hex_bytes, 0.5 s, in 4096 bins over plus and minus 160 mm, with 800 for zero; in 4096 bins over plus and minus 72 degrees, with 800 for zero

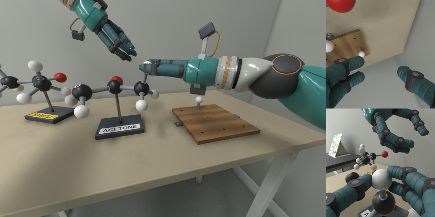R -31 28 301, -92 -3 40, 40 7 91, 17, tips 0 -18 144, 12 16 146, -12 17 145. L -103 -14 420, 62 68 39, -14 -40 91, 44, tips 0 31 145, 12 -30 147, -12 -29 147. Base. Head 2 24. Camera 1031, 0 40 92, 100 0 0

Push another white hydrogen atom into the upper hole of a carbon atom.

8607FA7DC800800800FB98007EC80880080A80680080C803800800800800800800A6E800800800800800800800800800800800800800800
